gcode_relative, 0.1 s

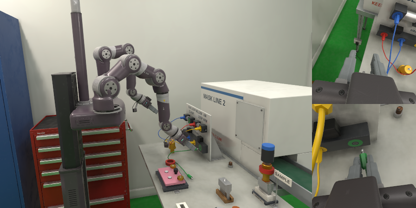R 526 -71 83, 72 0 -70, 1 -100 1, 14. L 387 287 237, 74 10 -67, 14 -99 0, 33. Base. Camera 69 -1228 594, 21 96 -19, 98 -22 -3

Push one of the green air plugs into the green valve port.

T1 G91 G1 X0.0 Y4.4 Z-0.3 A0.0 B0.0 C0.0 S0.3
